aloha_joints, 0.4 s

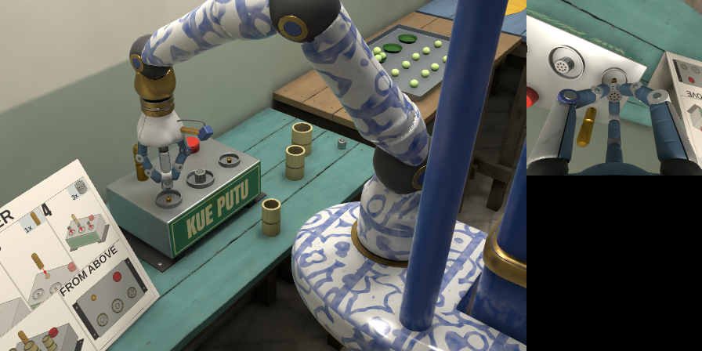R joints -61 30 -48 104 26 59 -80, 465 183 912, 0 0 -100, 14 99 0, 18, tips 0 -17 146, 15 9 146, -15 8 146. Torso joints 465. Base. Camera -276 788 1573, 52 -63 -57, -77 -63 0
[-1.067, 0.520, -0.842, 1.807, 0.457, 1.022, -1.389, 0.13, 0.000, -0.017, 0.146, 0.015, 0.009, 0.146, -0.015, 0.008, 0.146, 0.465, 0.000, 0.000, 0.000]

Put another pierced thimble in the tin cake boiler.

[-1.062, 0.563, -0.840, 1.827, 0.505, 0.982, -1.418, 0.02, 0.000, -0.009, 0.143, 0.006, 0.002, 0.141, -0.005, 0.004, 0.142, 0.465, 0.000, 0.000, 0.000]
